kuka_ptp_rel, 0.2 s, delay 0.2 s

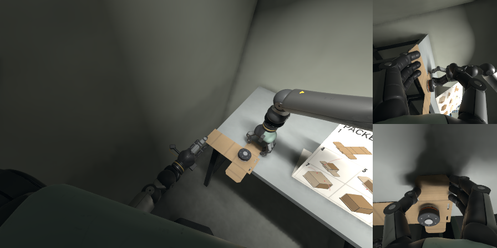R joints 93 22 -127 74 -57 12 -102, 603 -208 24, -1 -1 -100, -42 -91 2, 58, tips 0 -39 145, 23 37 147, 0 37 147, -23 36 146. L joints -23 6 -14 106 -10 8 163, 512 57 72, 90 -43 1, -12 -23 97, 60, tips 0 40 145, 23 -38 147, 0 -38 147, -23 -38 147. Torso joints 786. Base. Camera 127 21 686, 60 18 -78, 28 -96 0

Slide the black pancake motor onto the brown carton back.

R: PTP_REL {A1 0.08, A2 -0.24, A3 0.27, A4 0.42, A5 -0.23, A6 -0.22, A7 0.55}
R: GRIP(68.8)
R: SET_thumb({thumb_x 0.0, thumb_y -6.5, thumb_z 0.0})
R: SET_index({index_x 0.0, index_y 6.9, index_z 0.0})
R: SET_middle({middle_x 0.0, middle_y 6.2, middle_z 0.0})
R: SET_ring({ring_x 0.0, ring_y 7.3, ring_z 0.1})
L: GRIP(58.7)
